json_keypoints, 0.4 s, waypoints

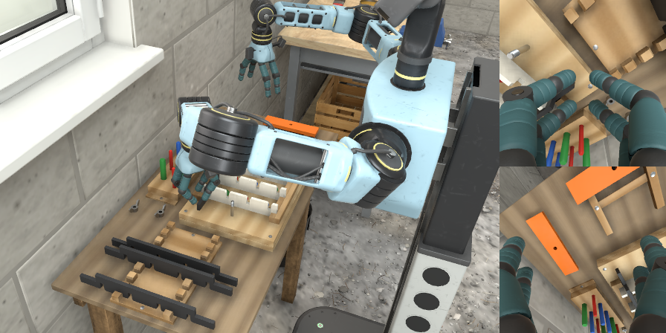R 483 -341 140, 0 0 -100, -87 50 0, 112, tips 19 -66 131, 19 66 131, -19 66 131, -19 -66 131. L 459 144 79, 1 0 -100, 64 77 0, 13, tips 18 14 130, 19 -15 131, -19 -14 131, -19 15 131. Base. Camera 38 969 836, 27 -76 -59, -93 -36 4
{"right": {"points": [483.6, -341.9, 260.1, 540.3, -374.5, 139.9, 426.3, -308.5, 140.3], "thumb": [18.6, -65.9, 131.1], "index": [18.6, 65.7, 131.2], "middle": [-18.6, 65.7, 131.2], "ring": [-18.6, -65.8, 131.2]}, "left": {"points": [458.2, 144.0, 198.8, 469.4, 156.1, 78.8, 448.7, 131.0, 78.8], "thumb": [18.4, 14.0, 130.5], "index": [18.6, -14.8, 130.8], "middle": [-18.6, -14.4, 130.6], "ring": [-18.6, 14.7, 130.9]}, "base": [0.0, 0.0, 0.000]}

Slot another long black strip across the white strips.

{"right": {"points": [483.7, -341.1, 260.5, 540.5, -373.8, 140.3, 426.5, -307.9, 140.7], "thumb": [18.6, -65.8, 131.2], "ring": [-18.6, -65.7, 131.2]}, "left": {"points": [454.5, 255.6, 195.6, 458.2, 271.5, 75.6, 451.8, 239.7, 75.6], "thumb": [18.4, 14.1, 130.5], "index": [18.6, -14.1, 130.7], "middle": [-18.6, -14.5, 130.6], "ring": [-18.6, 14.8, 130.9]}}
